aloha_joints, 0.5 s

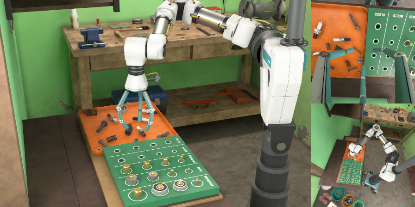R joints 110 31 -107 118 100 -76 0, 507 -45 112, 0 1 -100, 12 99 1, 71, tips 0 -42 200, 36 21 199, -36 21 200. Torso joints 358. Base. Camera 401 1334 825, 3 -91 -41, -100 -3 -1
[1.918, 0.544, -1.874, 2.051, 1.746, -1.327, -0.003, 0.41, 0.000, -0.042, 0.200, 0.036, 0.021, 0.199, -0.036, 0.021, 0.200, 0.358, 0.000, 0.000, 0.000]

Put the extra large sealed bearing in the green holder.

[1.931, 0.795, -1.957, 2.005, 1.716, -1.340, -0.110, 0.41, 0.000, -0.042, 0.200, 0.037, 0.021, 0.200, -0.037, 0.021, 0.200, 0.358, 0.000, 0.000, 0.000]
